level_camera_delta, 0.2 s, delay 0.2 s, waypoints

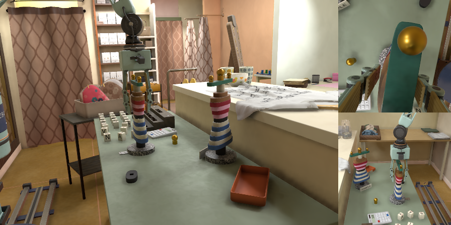R -143 218 1111, -1 100 0, -95 -1 -30, 68. Base. Camera 416, -1 22 98, 100 4 0

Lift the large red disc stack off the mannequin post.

R500516500500500499500
